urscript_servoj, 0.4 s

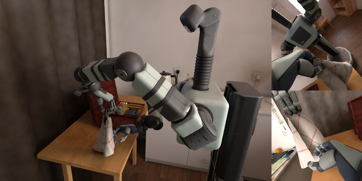R joints 59 28 66 131 -64 54 -76, 408 69 130, 26 91 -31, 96 -27 1, 30, tips 13 18 104, 18 61 105, 3 60 105, -10 61 102. L joints 136 6 29 75 -11 -99 -131, 447 86 276, -1 0 -100, 98 21 -1, 1, tips 13 -36 102, 17 -48 104, 4 -50 104, -11 -47 102. Torso joints 719. Base. Camera 147 720 637, 24 -91 -34, -97 -25 1
servoj([1.0332, 0.4951, 1.1588, 2.2882, -1.1138, 0.9356, -1.3231]) # right
rq_move(161) # right
set_thumb([0.013, 0.018, 0.104]) # right
set_index([0.018, 0.061, 0.105]) # right
set_middle([0.003, 0.060, 0.105]) # right
set_ring([-0.010, 0.061, 0.102]) # right
servoj([2.3822, 0.0961, 0.5041, 1.3055, -0.1906, -1.7249, -2.2894]) # left
rq_move(253) # left
set_thumb([0.013, -0.036, 0.102]) # left
set_index([0.017, -0.048, 0.104]) # left
set_middle([0.004, -0.050, 0.104]) # left
set_ring([-0.011, -0.047, 0.102]) # left
set_torso([0.719])
set_base([0.000, 0.000, 0.0000])

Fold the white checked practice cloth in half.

servoj([1.0266, 0.4003, 1.1862, 2.2197, -1.1139, 0.9811, -1.3230]) # right
set_thumb([0.013, 0.018, 0.105]) # right
set_index([0.018, 0.060, 0.105]) # right
rq_move(255) # left
set_thumb([0.013, -0.038, 0.101]) # left
set_index([0.017, -0.046, 0.104]) # left
set_middle([0.004, -0.049, 0.104]) # left
set_base([0.000, 0.000, 0.0002])
